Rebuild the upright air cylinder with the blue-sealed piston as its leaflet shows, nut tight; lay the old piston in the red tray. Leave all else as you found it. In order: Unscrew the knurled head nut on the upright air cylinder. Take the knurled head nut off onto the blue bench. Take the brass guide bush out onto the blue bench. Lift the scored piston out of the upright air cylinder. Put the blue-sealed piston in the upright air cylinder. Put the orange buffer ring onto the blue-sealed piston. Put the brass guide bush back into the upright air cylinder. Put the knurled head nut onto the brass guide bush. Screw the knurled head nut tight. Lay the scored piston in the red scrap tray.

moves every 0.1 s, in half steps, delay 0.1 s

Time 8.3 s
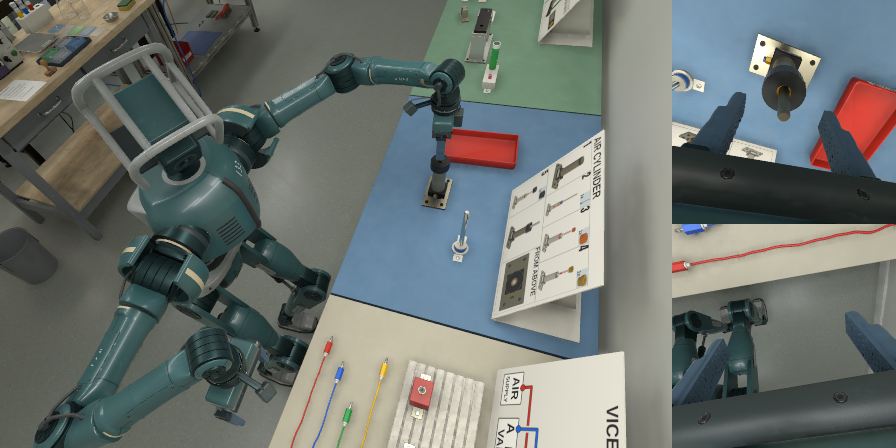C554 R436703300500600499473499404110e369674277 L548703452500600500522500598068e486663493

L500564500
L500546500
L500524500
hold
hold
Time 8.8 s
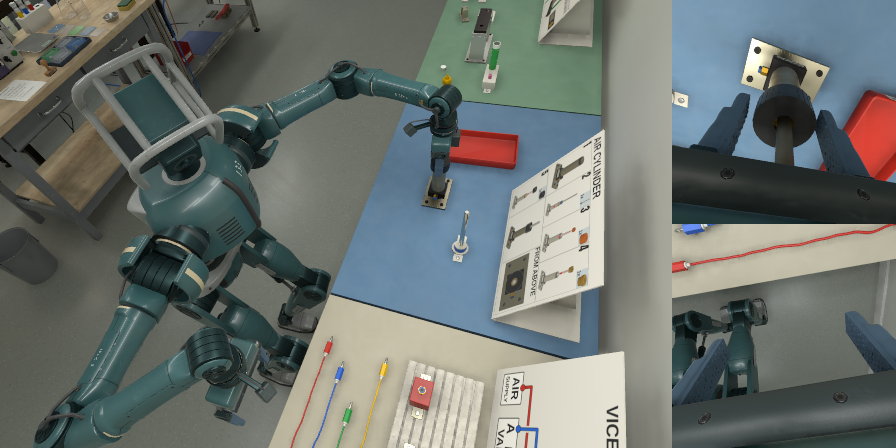C554 R436703300500600499473499404110e369674276 L548718452500600500522500598063e487670495

L500498500500498500460
L500498500500498500460
L500500500500500500460
L500500500498502501490
L500500500498500501490
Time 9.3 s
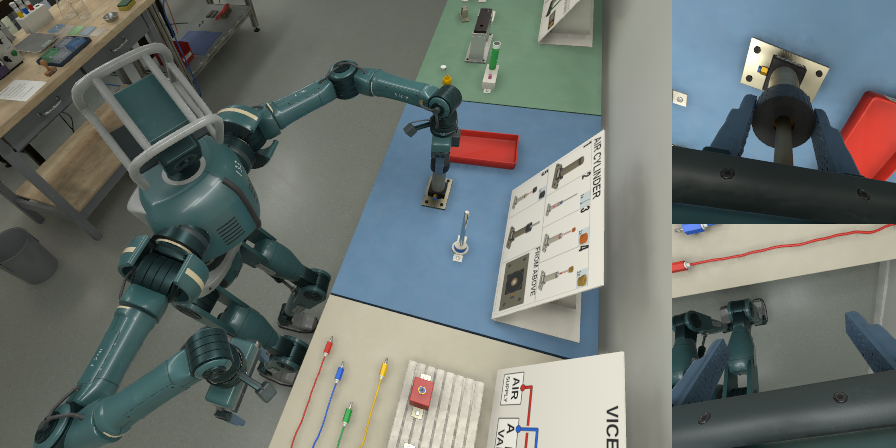C554 R436703300500600499473499404110e369674277 L548718452500600501521499598051e487670495

L500500500498500501490
hold
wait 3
L500500500498456501500e498490501
L500500500498412501500
L500500500498394501500
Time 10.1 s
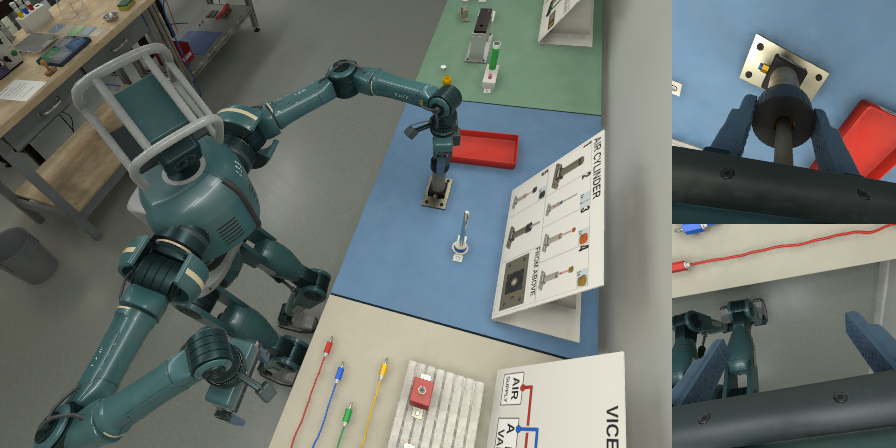C554 R436703300500600499473499404110e369674276 L548718452500600501500499600051e486669495

L500500500498392501500
L500500500498390501500
L500500500498392501500
L500500500498392501500
L500500500498392501500
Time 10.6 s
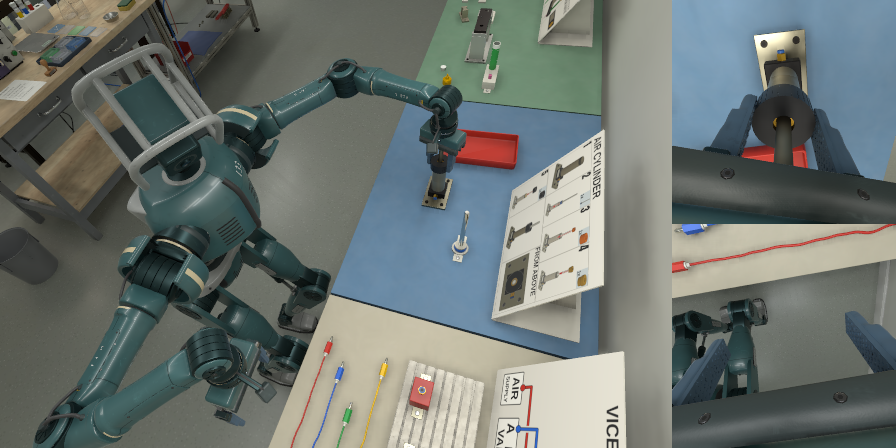C554 R436703300500600499473499404110e369674276 L548718452500600501416500555051e487668495

L499500503498392501500
L499500503498392501500e497490503
L499500503500390500500
L498500501500390500500
L496500501501392502500
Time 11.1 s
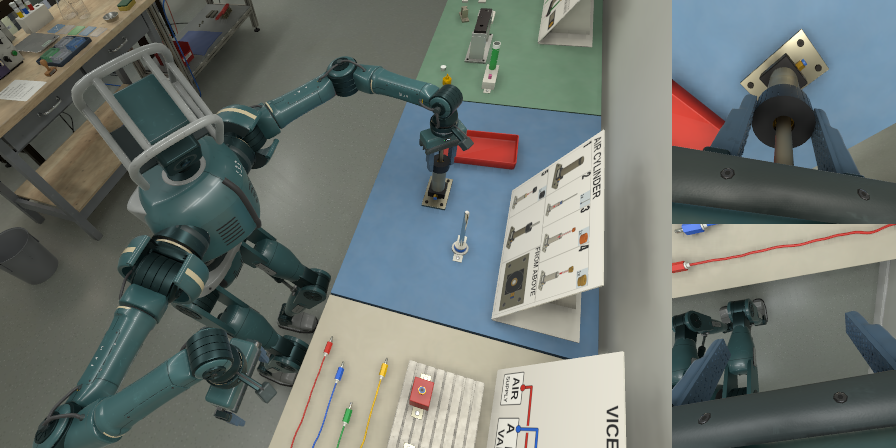C554 R436703300500600499473499404110e369674276 L548718452500600500409500459051e486667495

L496500501501392502500
L496500501501392502500
L496500501499392503500
L496500501499392503500
L496500499499392503500e496492501
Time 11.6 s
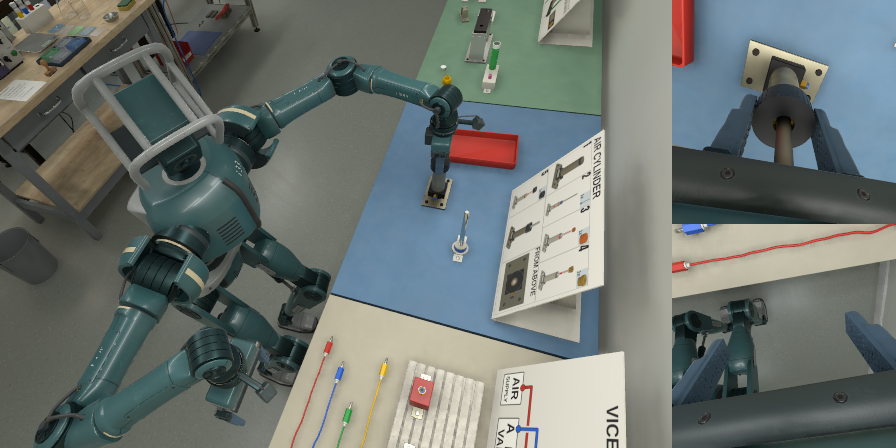C554 R436703300500600499473499404110e369674277 L548717452501600500484501401051e486666495

L496500499499392503500
L496500499499392503500
L496500499498392501500
L495500498498392501500
L495500498498392501500
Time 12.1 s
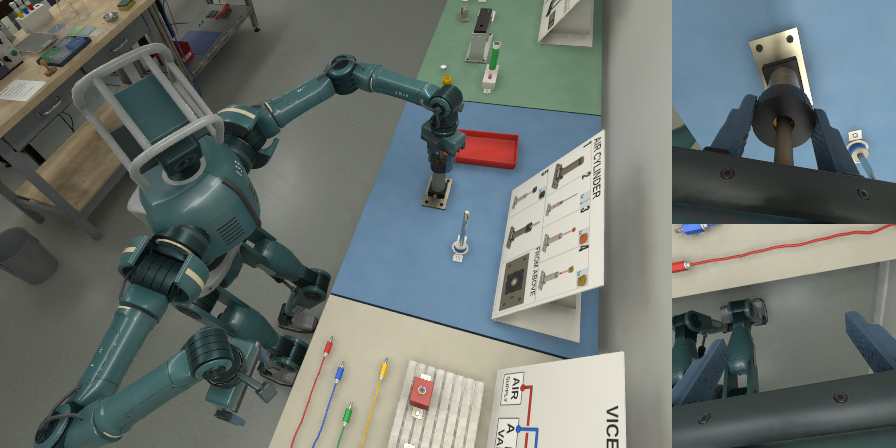C554 R436703300500600499473499404110e369674277 L548717452500600501574500433051e486665494

L497500497498392501500e496492501
L497500497498392501500
L497500497498392501500
L497500497498392501500
L499500496498400501510
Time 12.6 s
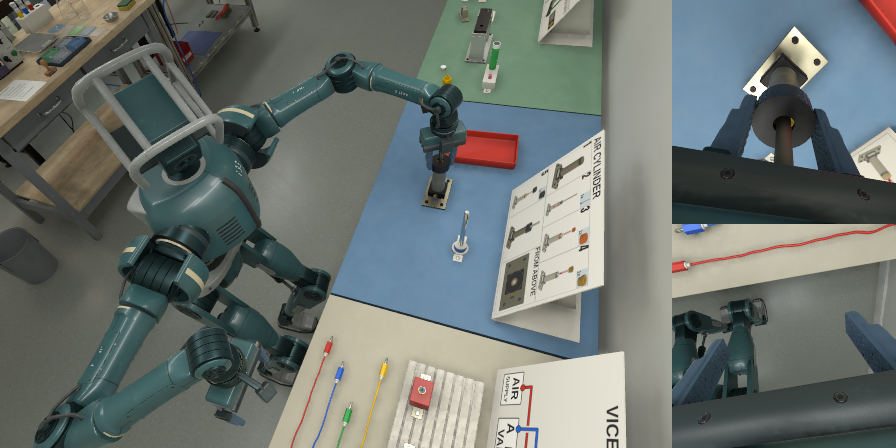C554 R436703300500600499473499404110e369674277 L548717452500600501597500526051e486663494

L499500496498436501507
L499500498
hold
L500500500500508500500
L500500500500546500500
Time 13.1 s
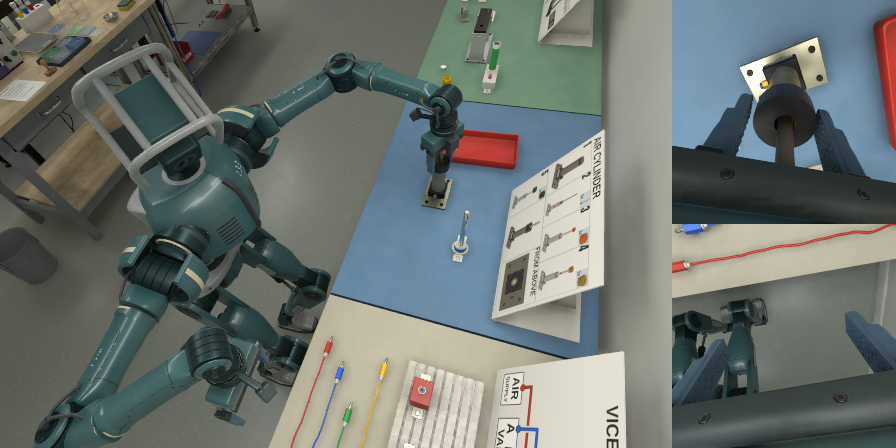C554 R436703300500600499473499404110e369674276 L548717452500600500580500560058e486663494

L500500500499588498500
L500500500499608498500e499500503
L500500500500612500500
L500500500500612500500
L500502500500612500500
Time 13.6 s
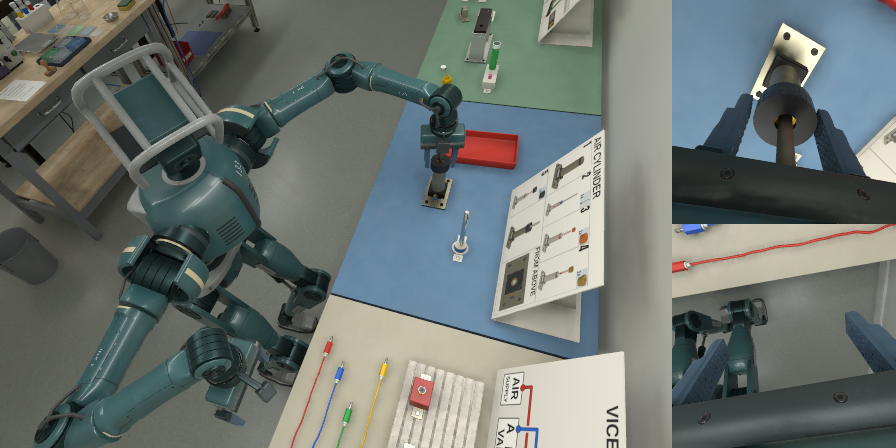C554 R436703300500600499473499404110e369674277 L548717452500600500598500481058e486664494

L500502500499612498500
L500500500499612498500
L500500500501612497500
L500500500502612499500e499496498
L500500500500612500500
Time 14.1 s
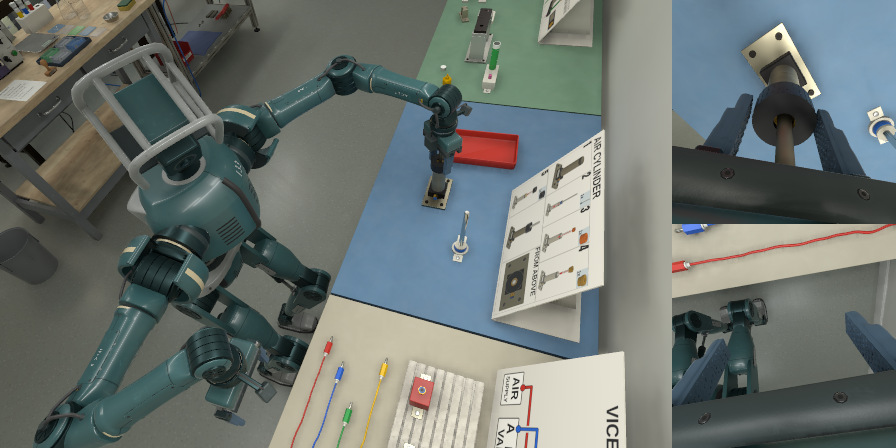C554 R436703300500600499473499404110e369674276 L548718452500600500534500406058e486666495

L500498500500612500500
L501500502500612500500
L500502500500612500500
L500502500499612498500
L500500500499612498500
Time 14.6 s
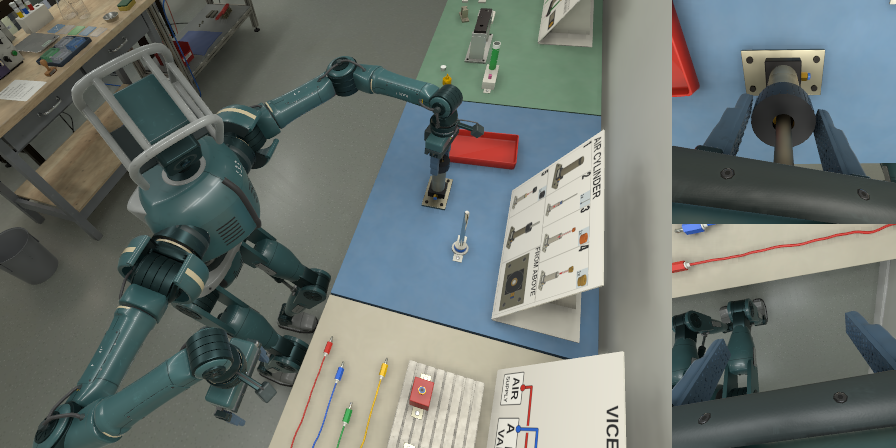C554 R436703300500600499473499404110e369674277 L548718452500600500437500422058e486666494

L500500500500612500500
L500500500500612500500
L500500500500612500500e498496501
L500500500500610500500
L500500500500612500500
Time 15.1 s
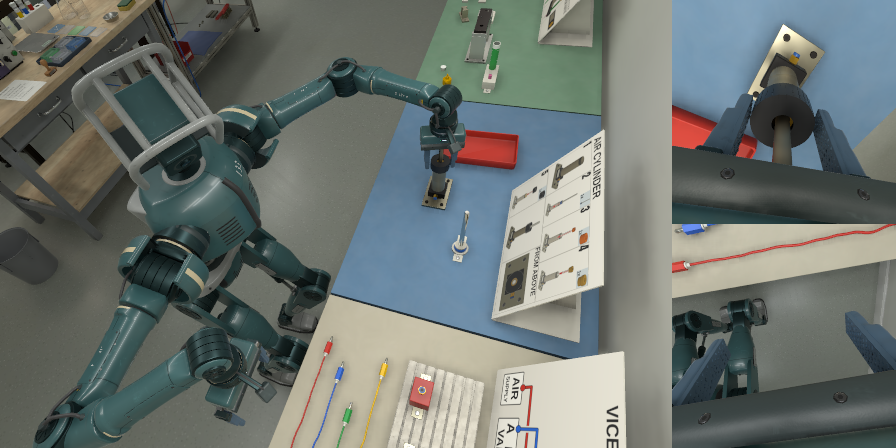C554 R436703300500600499473499404110e369674277 L548717452500600500401500514058e486668495

L500502500500612500500
L501500502499612498500
L500500500499612498500
L500500500500612500500
L500500500500612500500
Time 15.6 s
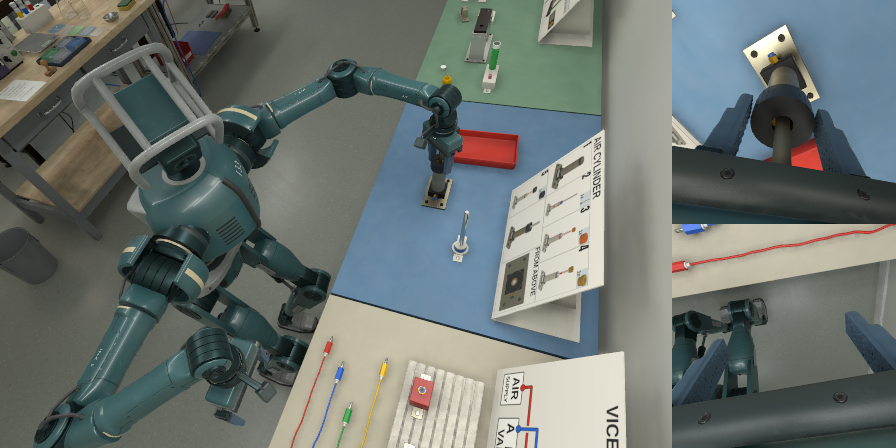C554 R436703300500600499473499404110e369674276 L548718452500600500461500592058e486669495

L500500500500612500500
L500500500502604499500e499494498
L500500500500566500500
L500500500500526500500
L500500500
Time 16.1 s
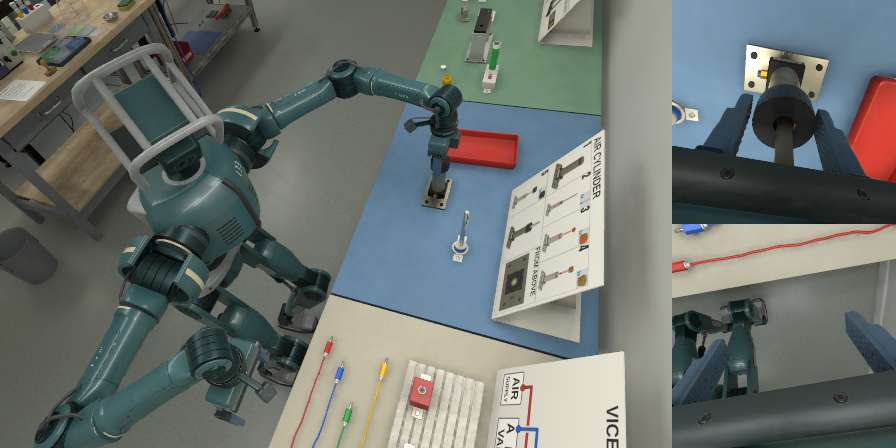C554 R436703300500600499473499404110e369675277 L548718452500600500539500592058e487669495

L500500500500500500460
L500500500500498500460
L500500500500498500460
L500500500500500500490
L500500500500500500490
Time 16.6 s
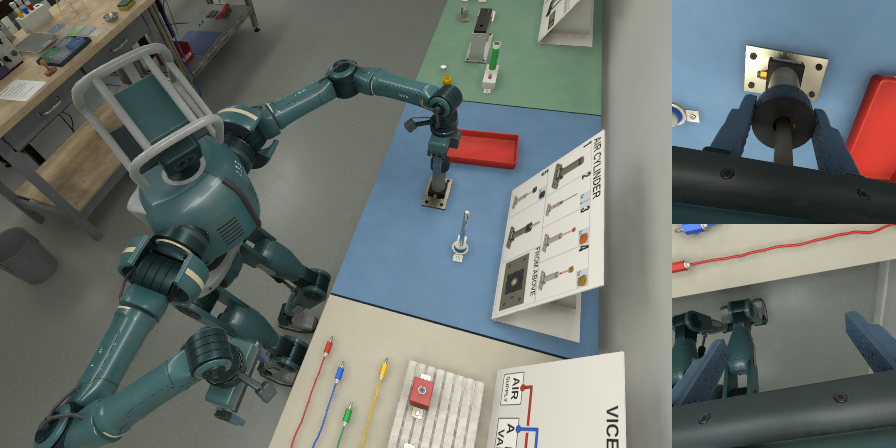C554 R436703300500600499473499404110e369674277 L548718452500600500540500592051e487669495

L500500500500500500490
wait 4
L500500500500454500500
L500500500500408500500
L500500500500390500500
L500500500500390500500
L500500500500388500500
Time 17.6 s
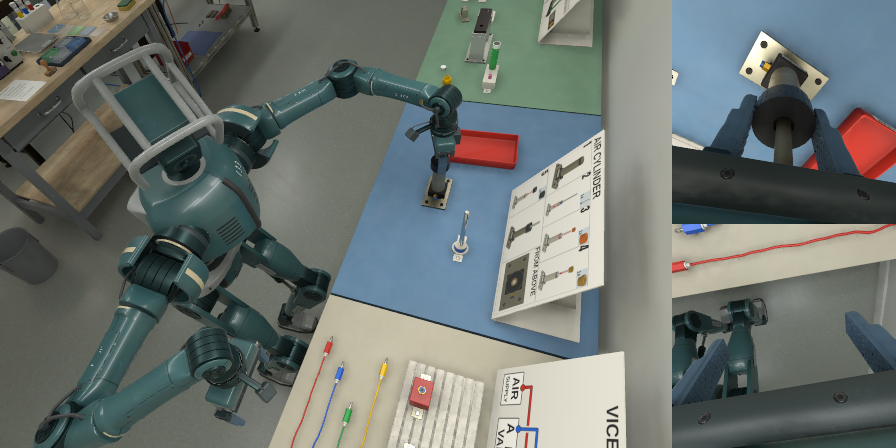C554 R436703300500600499473499404110e369674277 L548718452500600500488500599051e486669495

L500500500500388500500
L500500500500388500500
L500500500500388500500e498494501
L499500503498388501500
L499500503498390501500
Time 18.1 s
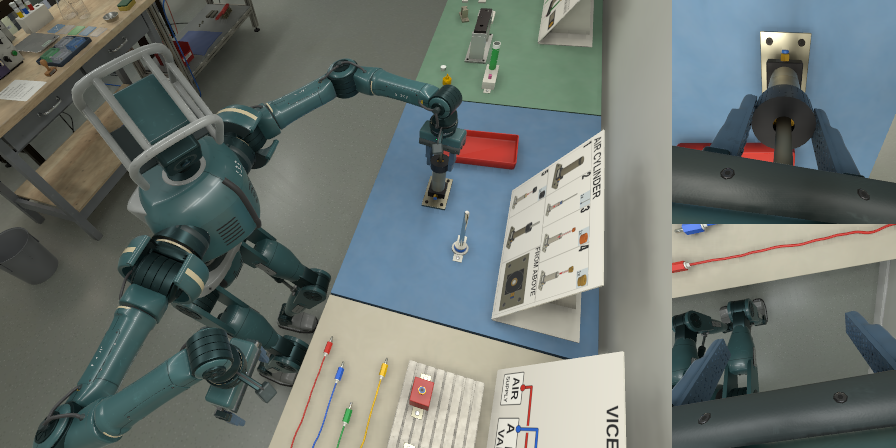C554 R436703300500600499473499404110e369674277 L548718452500600500409500542051e486668495

L499500503501390502500
L499500503501388502500e499492498
L496500501501388502500
L496500501499388503500
L496500501499388503500
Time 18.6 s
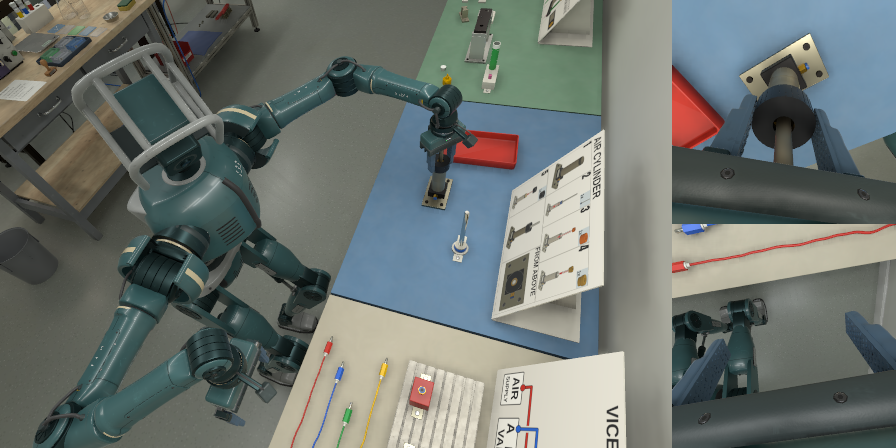C554 R436703300500600499473499404110e369674276 L548717452501600500417501444051e486667495

L496500501499388503500
L496500501499388503500
L496500499499390503500e496494501
L496500499497390503500
L496500499496388501500
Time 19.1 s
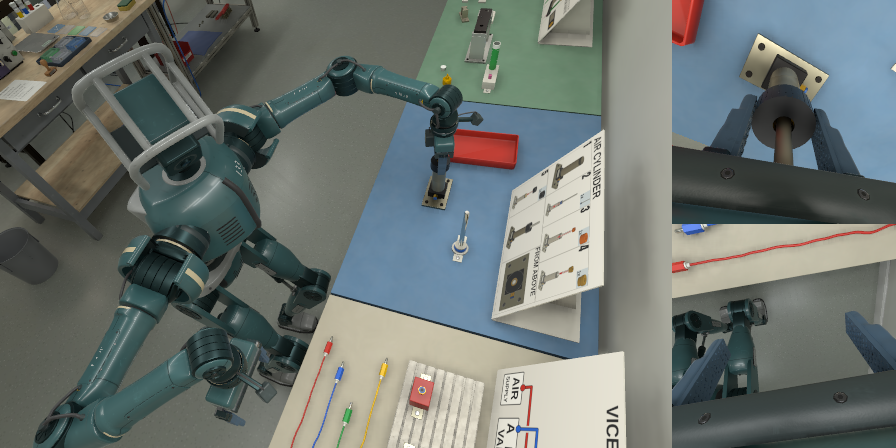C554 R436703300500600499473499404110e369674277 L548717452501600501504501400051e486666494

L496500499498388501500
L496500499498390501500
L497500497498390501500e496490501
L497500497498388501500
L497500497498388501500
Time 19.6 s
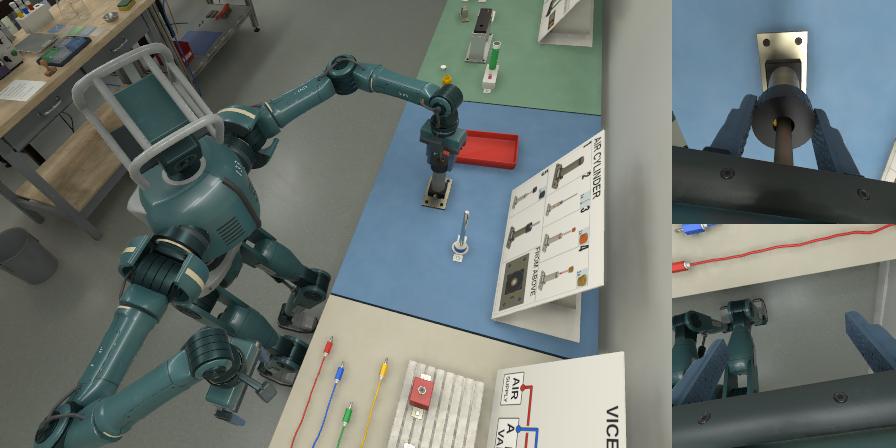C554 R436703300500600499473499404110e369674277 L548717452500600501587501451051e486664494

L497500497500390500500
L497500497500390500500
L497500499500396500510
L499500498500434500507
hold
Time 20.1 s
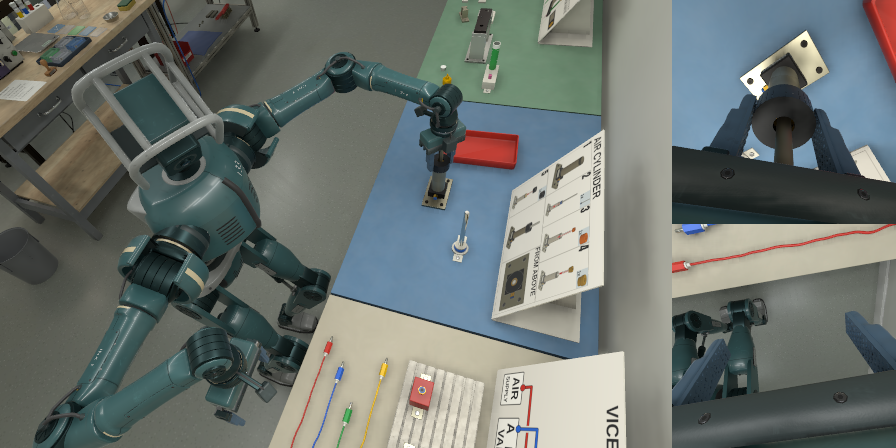C554 R436703300500600499473499404110e369674277 L548717452500600500588500548056e486663494

L499500498500496500500
L499500498500508500500
L500500500500546500500
L500500500500586500500
L500500500500606500500e498498501
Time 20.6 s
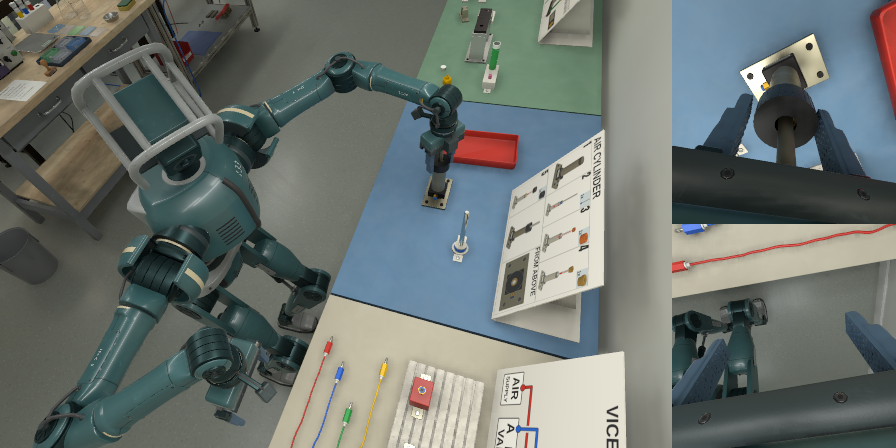C554 R436703300500600499473499404110e369674276 L548717452500600500589500545058e486663494

L500500500499612498500
L500500500499612498500
L501500502500610500500
L500500500500610500500
L500500500500612500500
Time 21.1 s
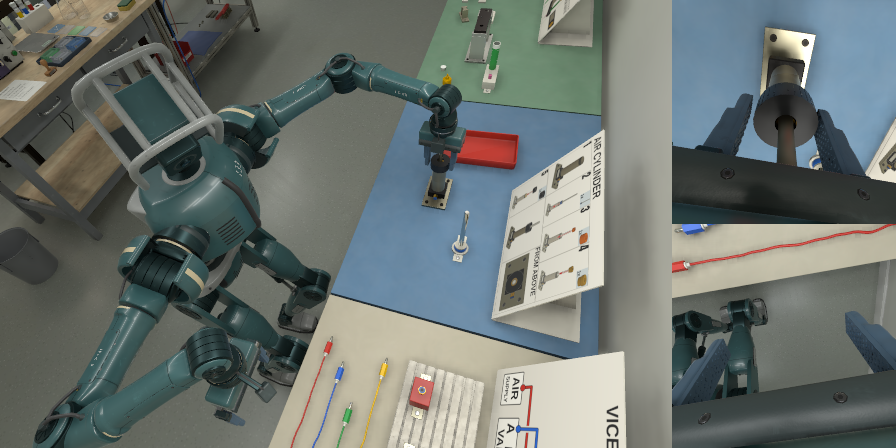C554 R436703300500600499473499404110e369674276 L548717452500600500586500449058e486664495

L500500500500612500500
L500500500500612500500
L500500500499612498500
L500500500499610498500e497496503
L500500500499610498500
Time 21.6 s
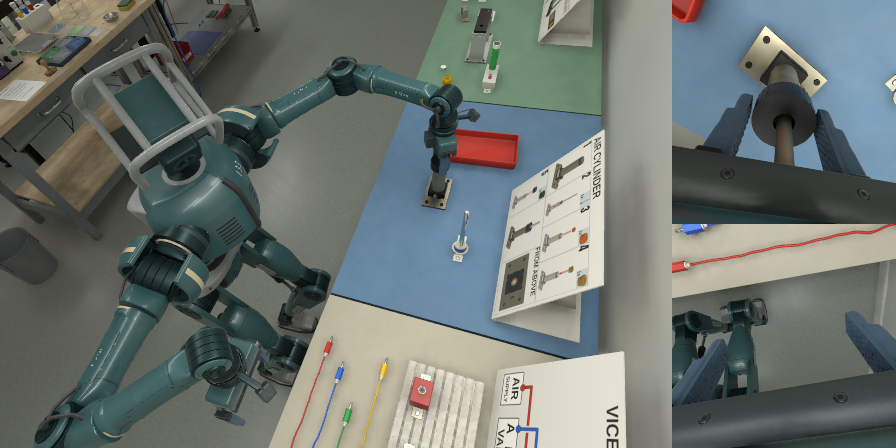C554 R436703300500600499473499404110e369674277 L548717452500600500501500400058e486666495

L500500500500612500500
L500502500500612500500
L500500500499610498500
L500500500499610498500
L500500500500612500500
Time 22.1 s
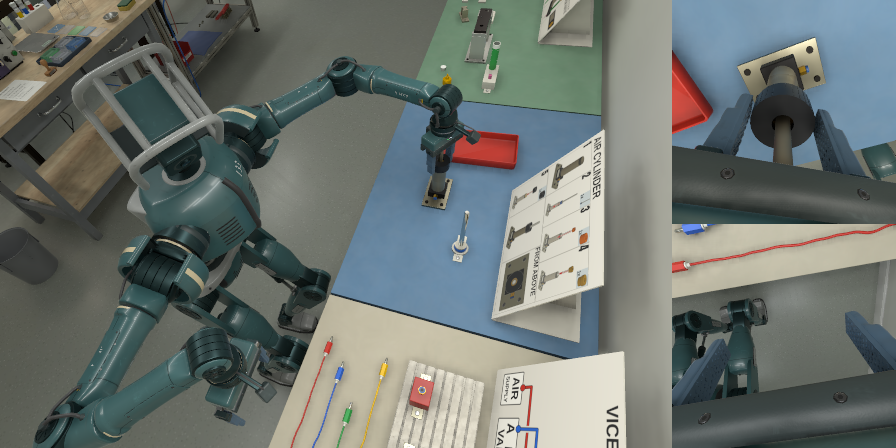C554 R436703300500600499473499404110e369674277 L548717452500600500416500446058e486667495

L500500500502612499500
L500500500502612499500
L501500502500610500500e498498501
L500500500500610500500
L500498500499612498500
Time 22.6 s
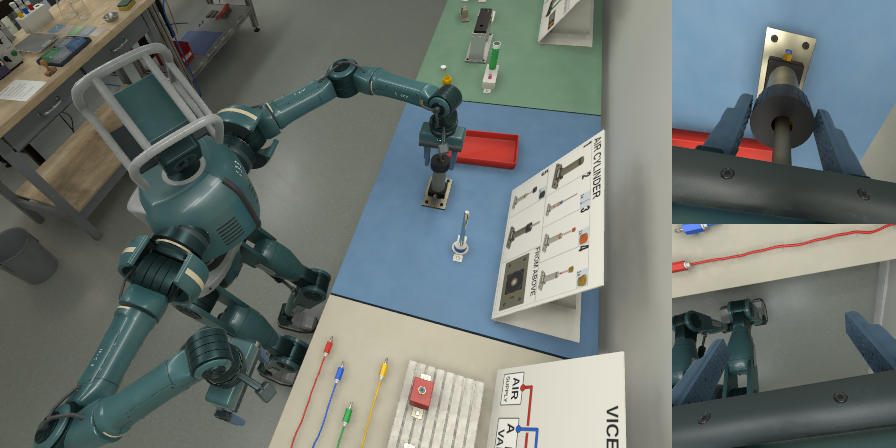C554 R436703300500600499473499404110e369674276 L548717452500600500410500544058e486668495

L500500500500612500500
L500500500500610500500
L500500500500610500500
L500500500500612500500
L500502500500604500500
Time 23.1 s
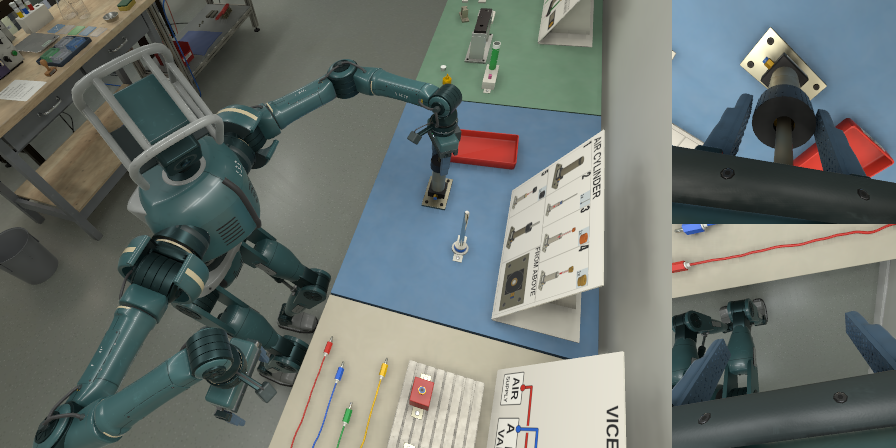C554 R436703300500600499473499404110e369674277 L548717452500600500491500600058e486669495

L500500500500566500500
hold
L500500500500504500500
L500500500500500500460
L500500500500500500460
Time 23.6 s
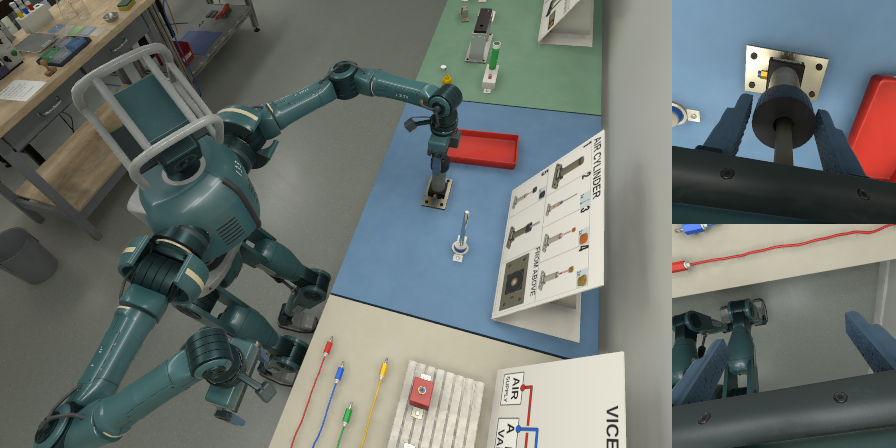C554 R436703300500600499473499404110e369674277 L548717452500600500540500592058e487670495

L500500500500500500460
L500500500500500500490
L500500500500500500490
L500500500500500500490
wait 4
L500500500500454500500e498490501
L500500500500408500500
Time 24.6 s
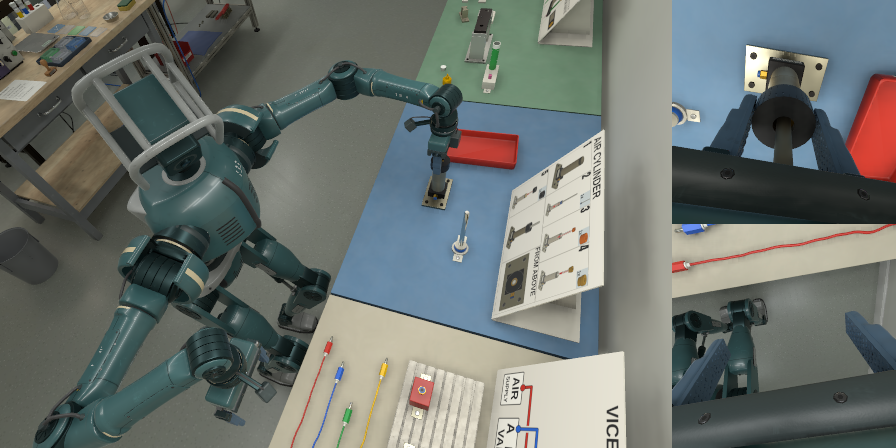C554 R436703300500600499473499404110e369674277 L548717452500600500540500592051e487670495

L500500500500390500500
L500500500500390500500
L500500500500388500500
L500500500500388500500
L500500500500388500500
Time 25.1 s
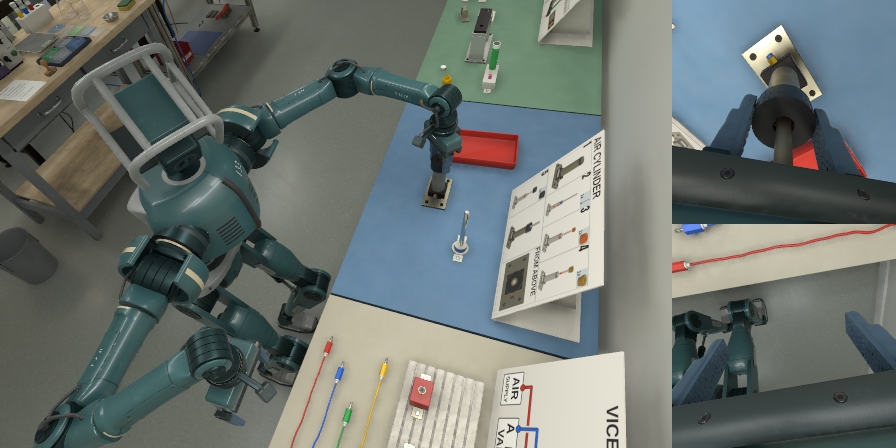C554 R436703300500600499473499404110e369674276 L548717452500600500450500587051e486668495

L500500500501388502500
L499500503499388503500e496490501
L499500503498390501500
L499500503501388502500
L498500501501388502500
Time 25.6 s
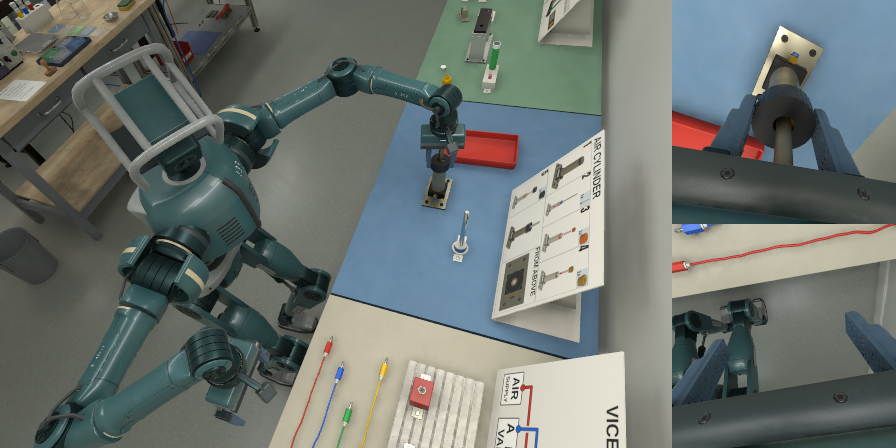C554 R436703300500600499472499404110e369675276 L548717452501600500400501503051e486667495

L498500501499388503500
L496500501499388503500
L496500501499388503500
L496500501499390503500
L496500501499390503500e496492501
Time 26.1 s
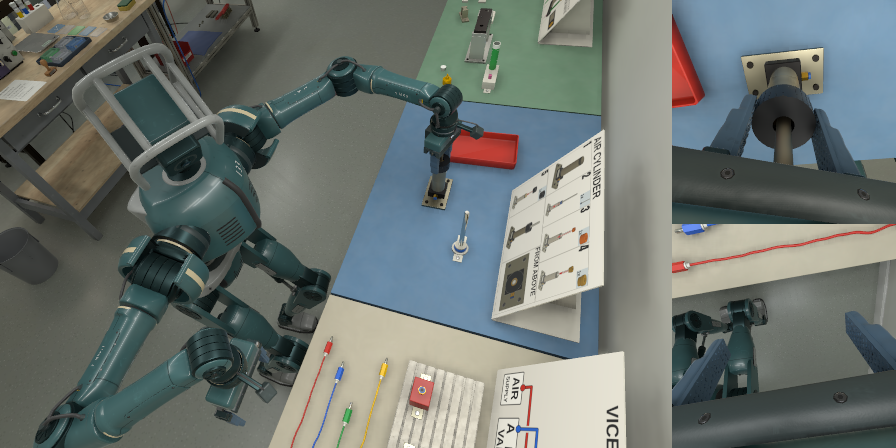C554 R436703300500600499473499404110e369674276 L548717452501600501446501416051e486667495

L496500499498388501500
L496500499498388501500
L496500499496388501500
L496500499496388501500
L496500499496390501500
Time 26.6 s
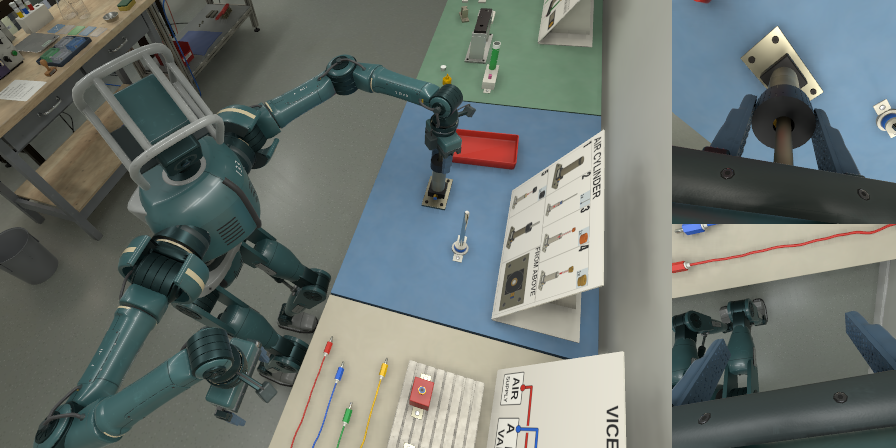C554 R436703300500600499473499404110e369674276 L548717452500600501544501410051e486665494

L495500498498390501500
L497500497498388501500e496490501
L497500497498388501500
L497500497498390501500
L497500497498390501500
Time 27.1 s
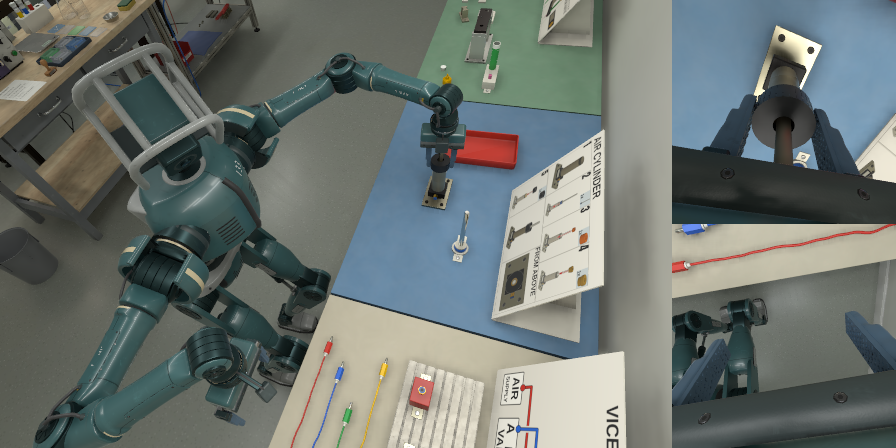C554 R436703300500600499473499404110e369674277 L548717452500600501600500491051e486664494

L497500499500396500510
L499500498500434500507
hold
hold
L499500498500508500500
